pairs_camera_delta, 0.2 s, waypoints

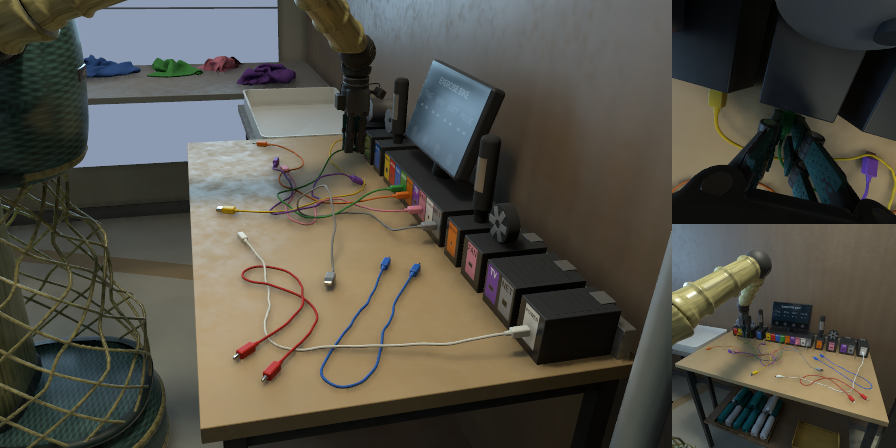R 44 -202 1534, -3 90 43, 22 42 -88, 12. Base. Camera 523, 2 -90 -43

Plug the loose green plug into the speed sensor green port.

position x=+3 y=+0 z=+1 rotation rx=+0.1 ry=+0.1 rz=-0.1 grip=-12 | base forward=+0 left=+0 turn_left=+0.0
